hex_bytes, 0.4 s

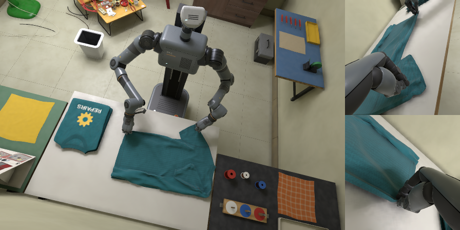R -127 1294 399, -2 100 -7, -21 -7 -97, 0, tips 15 40 124, 24 50 124, 6 51 126, -13 48 121. L 349 1276 442, -6 100 -5, 82 8 56, 0, tips 14 -47 121, 23 -47 124, 6 -50 125, -13 -47 121. Base. Camera 1324, 12 92 38, 99 -13 0

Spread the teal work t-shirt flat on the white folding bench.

7F080A7D2800800800FFF8008008008008008008008008008008008007BE7AE747817801796FFF7CC93A8DD80F70E89180078C8408077D5800800800800
